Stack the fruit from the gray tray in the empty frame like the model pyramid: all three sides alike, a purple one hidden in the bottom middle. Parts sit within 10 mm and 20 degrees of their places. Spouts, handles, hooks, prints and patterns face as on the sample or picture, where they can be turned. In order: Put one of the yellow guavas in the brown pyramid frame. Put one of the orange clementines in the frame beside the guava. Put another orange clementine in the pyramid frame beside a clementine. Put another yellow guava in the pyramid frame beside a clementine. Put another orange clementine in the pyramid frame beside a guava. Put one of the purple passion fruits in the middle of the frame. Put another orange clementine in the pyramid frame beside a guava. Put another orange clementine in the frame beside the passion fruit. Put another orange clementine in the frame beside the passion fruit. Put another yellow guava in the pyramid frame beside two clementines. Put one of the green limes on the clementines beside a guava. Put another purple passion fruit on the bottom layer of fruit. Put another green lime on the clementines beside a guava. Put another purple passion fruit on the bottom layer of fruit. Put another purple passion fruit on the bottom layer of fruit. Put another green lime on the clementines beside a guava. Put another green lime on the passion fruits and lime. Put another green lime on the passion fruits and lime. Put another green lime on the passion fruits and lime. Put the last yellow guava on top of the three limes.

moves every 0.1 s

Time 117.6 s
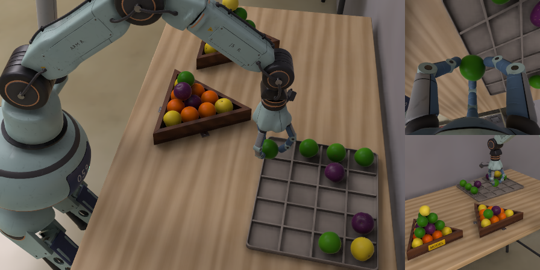C545 R538752495501600500539499408048t500468646i528516646m473516646e466643498

R457490536500494501500
R458490535500494501500
R458491535500494501500
R458490535501493501500
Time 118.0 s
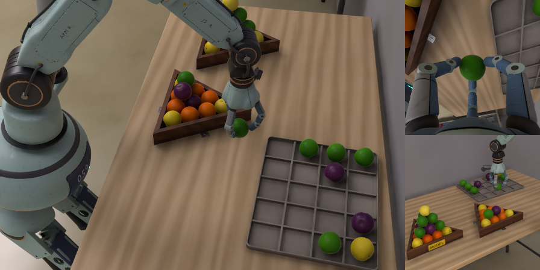C545 R520748511501600499548499412048t500468646i528516646m473516646e453630505

R458490535501493500500
R458491535500494500500
R458490536500494501500
R458490535501493501500
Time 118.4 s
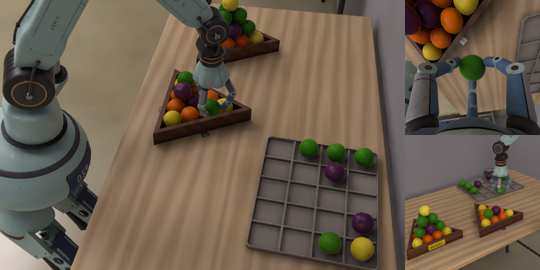C545 R502743527502600500556499417048t500468646i528516646m473516646e441622509

R458492535501493501500
R459494535500494501500
R463499532500496501500
R470505526501497501500
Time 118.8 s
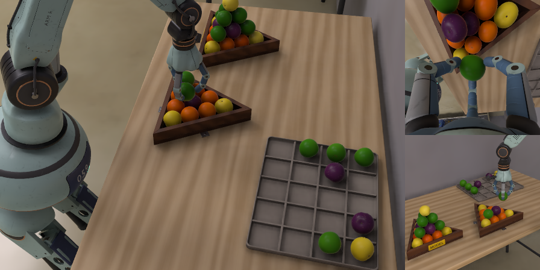C545 R485742541502600500562499422048t500468646i528516646m473516646e431617512

R481510517
R492513508
R497510502
hold
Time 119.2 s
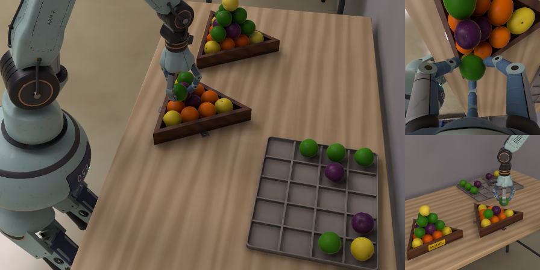C545 R481746545501600500563500422048t500468646i528516646m473516646e432617515

hold
hold
hold
R501507500
R501514500
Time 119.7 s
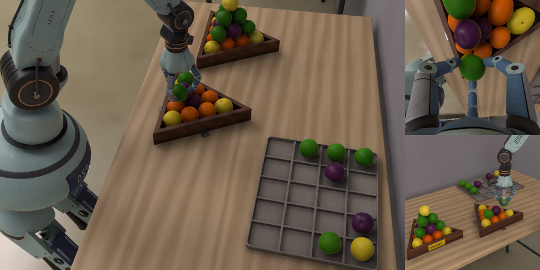C545 R481747545501600501563500422048t500468646i528516646m473516646e433618515

R501517500
R500517500
R500514500t500508497m509494497
R499510500499500500500t500506498i493496498m507496498
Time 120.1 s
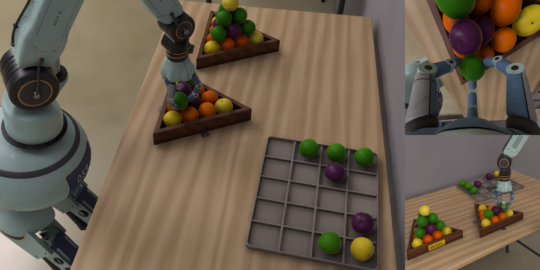C545 R482754545501600501563500422048t500468646i528516646m473516646e438621517

R500505500t500502499i497499499m502499499
R500503500t500499500i501500500m499501500
Rt500497500i503501500m498502500
Rm498501500
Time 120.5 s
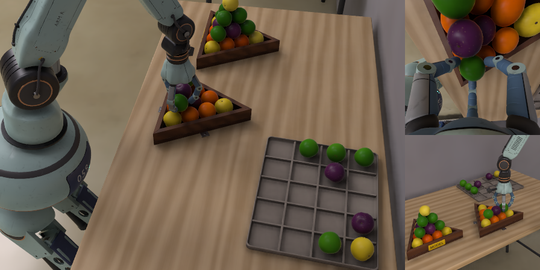C545 R482756545501600500563499422051t500466646i529517646m471517646e439622518

hold
hold
Rt500499500i500501500
R500495500i501501500m499501500
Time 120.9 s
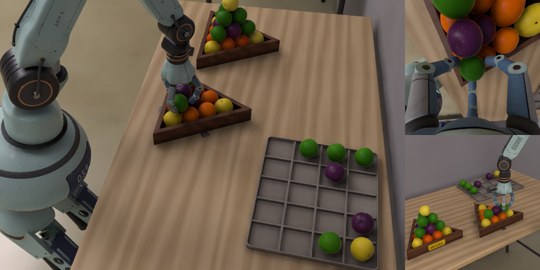C545 R482756545501600500563499422054t500465646i531517646m470517646e439622518

R500486500
R507477496500501500500m499501501
R518471491500501499500i501500501
R530474485500502498500
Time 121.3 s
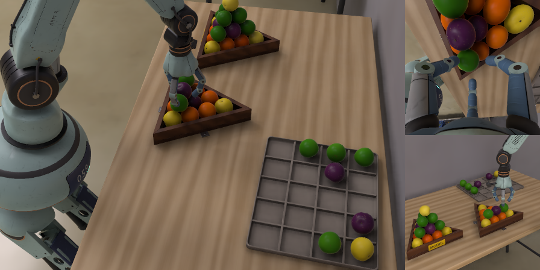C545 R485747543501600500562499422057t500464646i532518646m468518647e434619515

R540484478500503498500
R546494475500503497500
R548501474500503496500
R548504474500503496500
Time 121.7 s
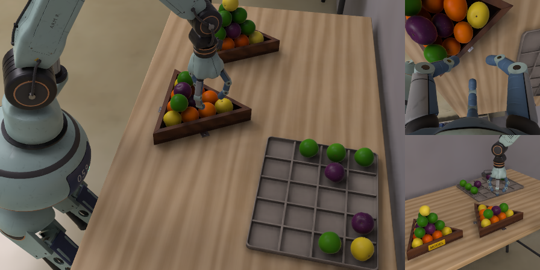C545 R504743532505600500559497419057t500464646i532518647m468519647e440621511

R548505475500504496500
R549505474500504495500
R548505474500503495500
R548505474500503496500
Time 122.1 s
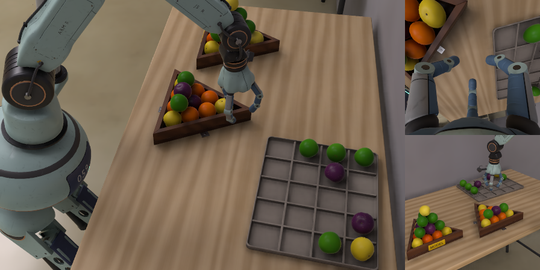C545 R525745520511599500554494416057t500464646i532518647m468519647e450628509

R549505474500504496500
R549505475499504495500
R548505475499503495500
R547505475500503495500
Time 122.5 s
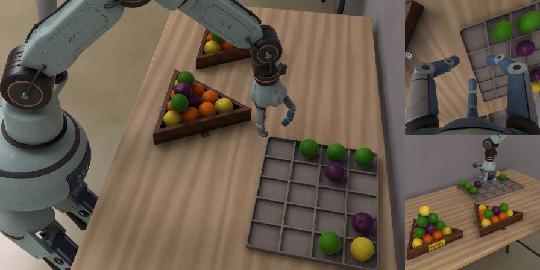C545 R546747508516599499549491413057t500464646i532518647m468519647e462638505

R548505474500504496500
R549506475500504496500
R549506475500503495500
R547508475500503495500
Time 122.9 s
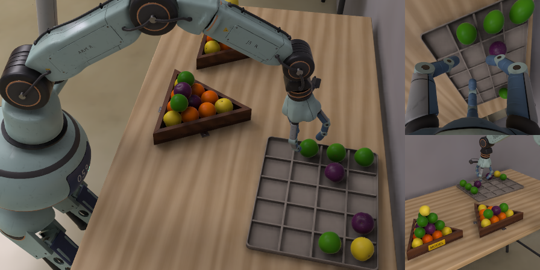C545 R566749497521598498544489411057t500464646i532518647m468519647e473653500

R546512476500503496500
R539517480500502497500
R526521489
R513518495
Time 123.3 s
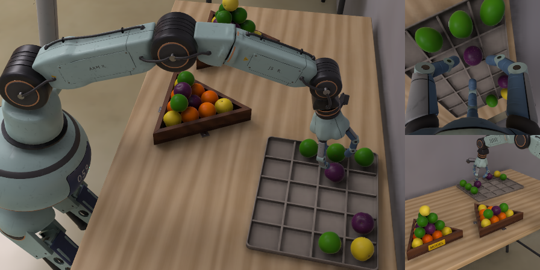C545 R582756488524597498541488410057t500464646i532518647m468519647e482674497

R505509498
hold
hold
hold
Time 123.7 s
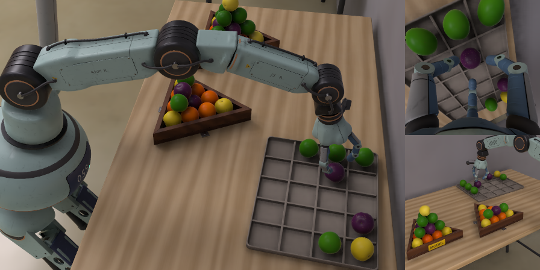C545 R583758487525597498541487410057t500464646i532518647m468519647e483677496

hold
R501507500
R502515500
R503520500
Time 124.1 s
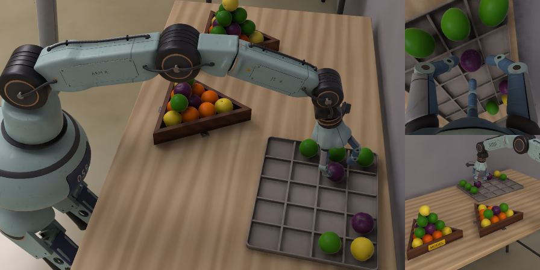C545 R584762487525597498541487410057t500464646i532518647m468519647e484680496

R503519500
R502516500
R502511500t500504501i495498500m505497500
R501506500
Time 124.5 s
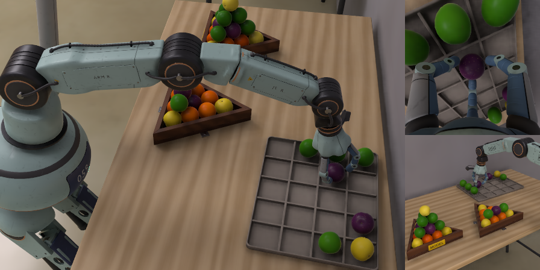C545 R585769487525597498541487410053t500466647i530517647m470517647e485685496

R500503500t500504501i495497500m505497500
R500501500t500501500i495497500m501499500
Rt500504499i496498499m504497499
Rt500507498i492496497m508495497
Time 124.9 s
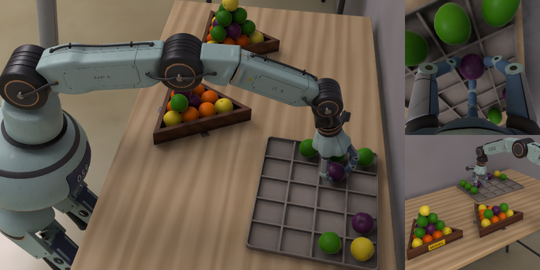C545 R585769487525597498541487410049t500467647i528516647m472516647e485686496

Rt500511496i488493495m513493495
hold
Rt500509497
hold
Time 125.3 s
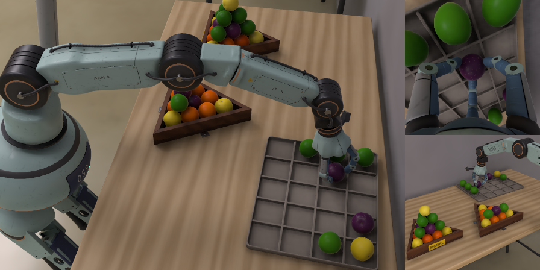C545 R585769487525597498541487410046t500469646i527516646m473516646e485686496

R500498500
R500495500
R499490500
R498485501
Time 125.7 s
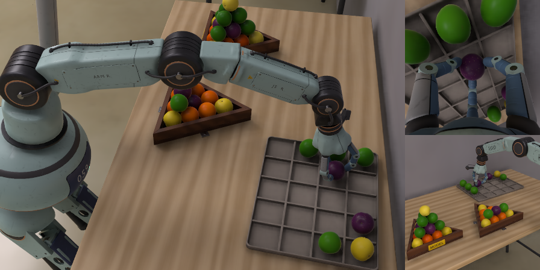C545 R585766487525597498541487410046t500469646i527516646m473516646e485684496

R494479505
R487478510500498501500
R479478517500495503500
R471480523501492505500
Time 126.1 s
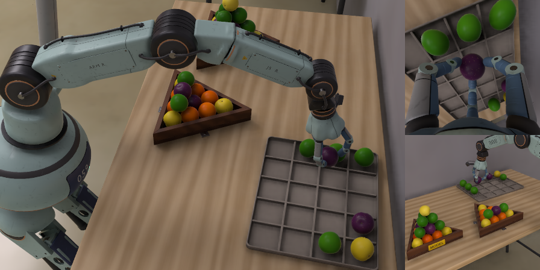C545 R578757493523597499546488412046t500469646i527516646m473516646e482671498

R465484528502489507500
R462487531503487509500
R460489533503485510500
R460491533503485510500
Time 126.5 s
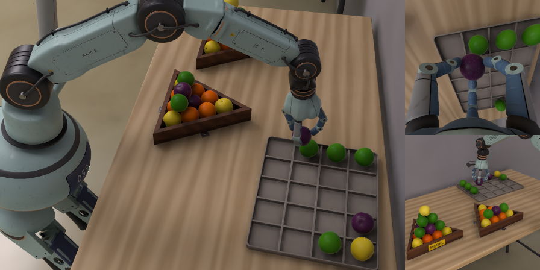C545 R561752507510599506563498422046t500469646i527516646m473516646e475657502

R459491534503486509500
R459491535503486509500
R459491534503485510500
R459492534503485510500
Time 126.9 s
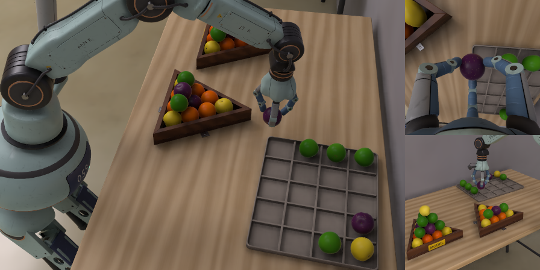C545 R544748522496599511578510438046t500469646i527516646m473516646e469647507

R460492534503486510500
R460492534503486510500
R460492535504485510500
R460492535504485509500
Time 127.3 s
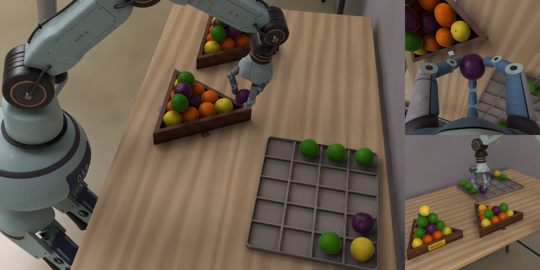C545 R526744538480597513587524457046t500469646i527516646m473516646e464642513

R460492535503485509500
R460492535503486510500
R461493535503486509500
R461495534503487509500
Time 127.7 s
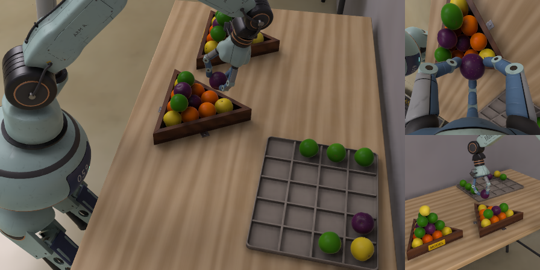C545 R509741553466593511590536477046t500469646i527516646m473516646e460638520

R465501530502490507500
R472507524501494504500
R482511515
R492513507
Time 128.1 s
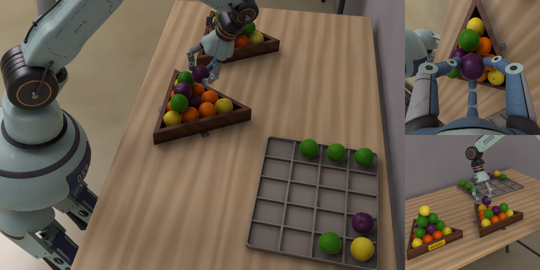C545 R498744562460591509590541484046t500469646i527516646m473516646e458637525

R498510502
hold
hold
R500499499
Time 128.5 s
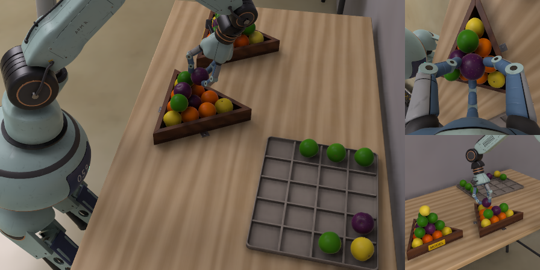C545 R498746562460591509590541484046t500469646i527516646m473516646e459638526

hold
hold
hold
R500507500
R500514500
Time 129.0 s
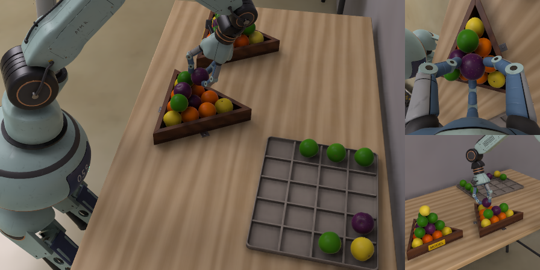C545 R498747562460591509590541484046t500469646i527516646m473516646e459639526

R500517500
R500516500501500500500
R500514499
R500510499t500506498i492495497m508495497
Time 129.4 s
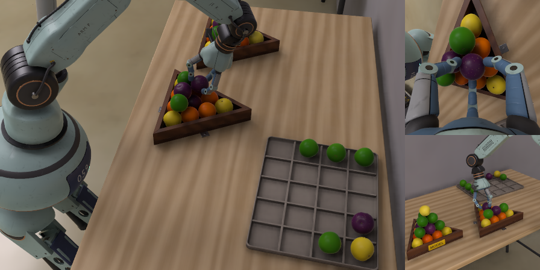C545 R498754562460591510590541484046t500469646i527516646m473516646e462642527

R500506500t500502499i497498499m503498499
Rt500499500i501501500m499501500
R500501500t500497500i503502500m497502500
R500500500t500496500i503502500m497502500
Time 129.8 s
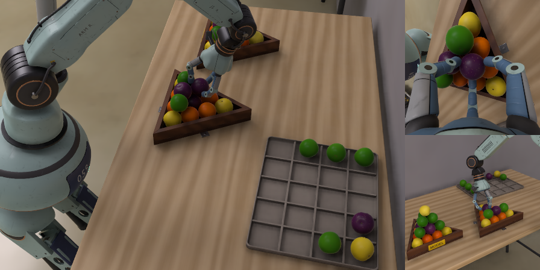C545 R498756562460591510590541484050t500467646i529517647m472517646e462642527

hold
Ri502501500m498501500
R501499500
R503492499t500499500
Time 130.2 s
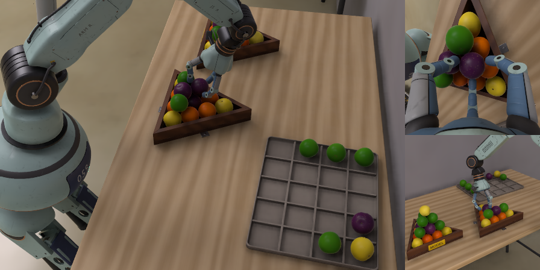C545 R498755562460591510590541484056t500464646i531518647m469518646e462642527

R508484495m499500500
R517479485500502499500
R525479474499504498500
R531485465499508495500
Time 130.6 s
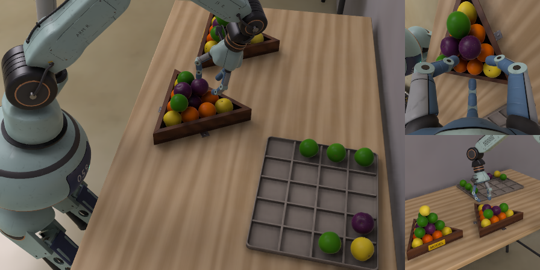C545 R507747554463592511590539480057t500463646i531518647m469518646e462640523

R534493459498512491500
R534498457498514490500
R533500456498514490500
R534501456498514489500
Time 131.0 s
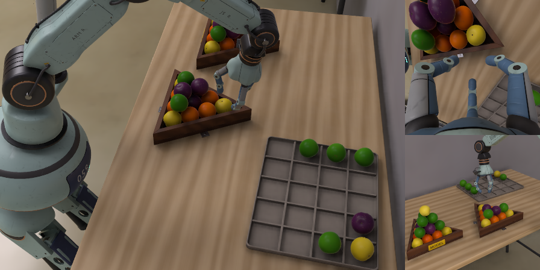C545 R521746534479597515588525460057t500463646i531518647m468518646e462639513

R534502456497514489500
R533502457497514489500
R534502457498515489500
R534502457498515489500
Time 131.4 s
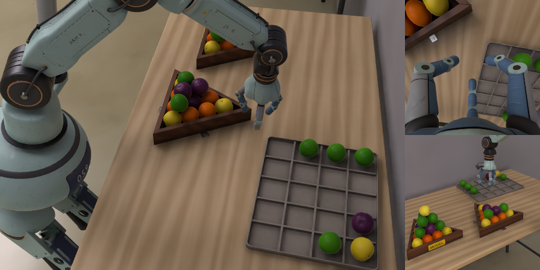C545 R536746515498599514580510441057t500463646i531518647m468518646e463639505

R533503457498514489500
R533502456497514489500
R533502458497514490500
R533503458498515490500
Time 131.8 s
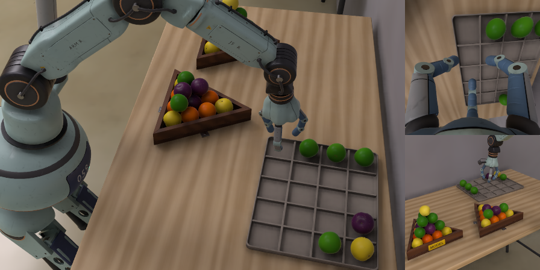C545 R551748496515598509567497425057t500463646i531518647m468518646e465642498

R534503457498515489500
R534502457498514489500
R534502459497514489500
R534503458497515489500
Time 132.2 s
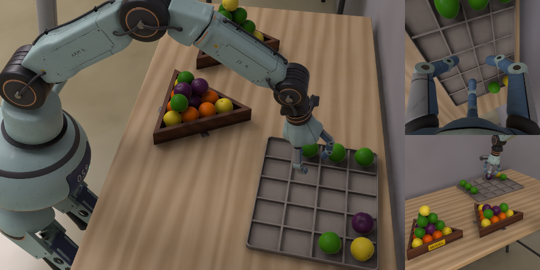C545 R566748476531595501547485413057t500463646i531518647m468518646e469648491

R534503458498515489500
R534504459498514489500
R535505459497514489500
R536508460498512490500
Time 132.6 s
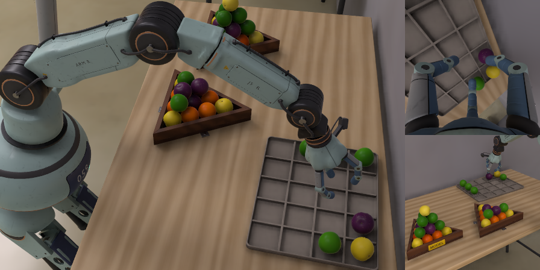C545 R580750458544589490525477406057t500463646i531518647m468518646e474659485

R534512463498509492500
R526518473
R517519485499502498500
R508513494
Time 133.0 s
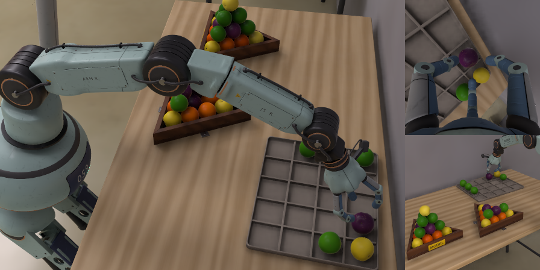C545 R590757447548587486518475405057t500463646i531518647m468518646e480676480

hold
R500500501
hold
hold
R503509500
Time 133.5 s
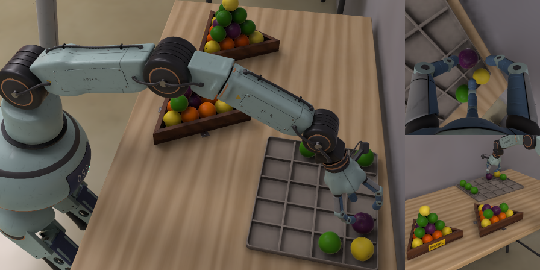C545 R590757447548586485517474405057t500463646i531518647m468518646e480677480

R505517500
R506522499
R506522499
R505519499
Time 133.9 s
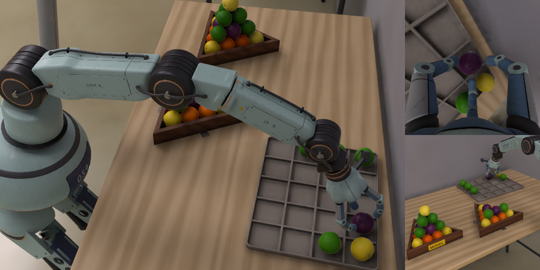C545 R592766446548586486518474405057t500463646i531518647m468518646e482686479

R504513500t500504500i496497500m504498500
R502506500
R501504500t500504500i496498500m504498500
Rt500504500i500501500m504498500
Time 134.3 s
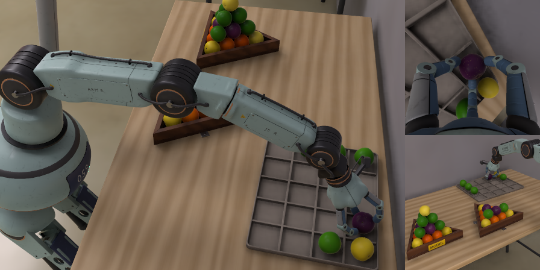C545 R593769446548586485518474405050t500467646i529516647m471517646e483691479

Rt500502500i496498499m502499500
Rt500504499i492495497m506496498
Rt500507497i487492495m511493496
Rt500508497i488493496
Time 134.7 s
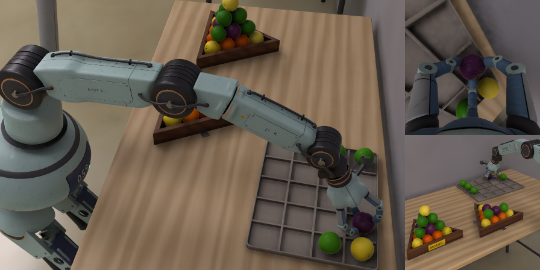C545 R593769446548586485518474405048t500468646i528516646m472516646e483691479

hold
Rm510495497
R500498500i490494497
R500495500
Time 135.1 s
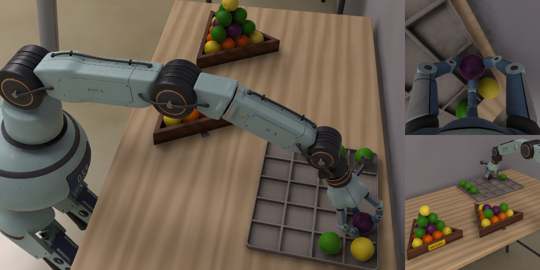C545 R593769446548586485518474405046t500468646i527515646m473515646e483691479

R499490500
R497485502
R493480506
R487477512501499501500
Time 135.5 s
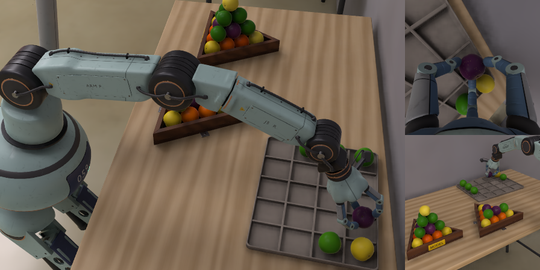C545 R592763447549586485518474405046t500468646i527515646m473515646e482683480

R479477519502498503500
R472481526503497506500
R467486532504496508500
R464489536505495510500
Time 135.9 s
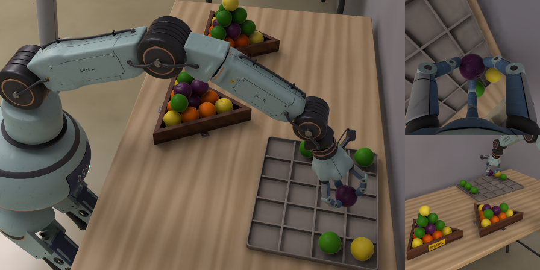C545 R581755458543590491523479405046t500468646i527515646m473515646e476664484

R462490538506495511500
R462491538506495512500
R462492538506495512500
R462493537506495511500m511496496
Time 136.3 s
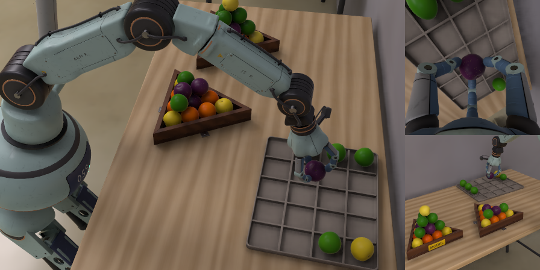C545 R565751475529596501533491406046t500469646i527515646m473515646e470651490

R462493538507494511500
R462492539507494512500
R462492538506495512500
R462493539506495511500
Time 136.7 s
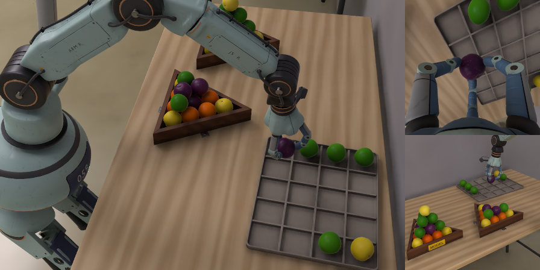C545 R548748492513598512540506409046t500469646i528515646m474515646e465643495

R463494538506494511500
R463493538506494512500
R463493538507495512500
R462493539507495511500
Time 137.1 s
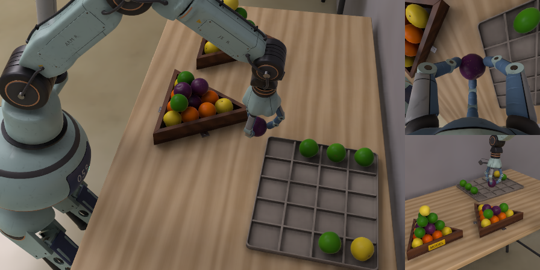C545 R532745509497598521545520413046t500469646i528515646m474515646e460637499

R463493539506494511500
R463493539506494511500m509495497
R463494538506495511500
R463494538506495511500
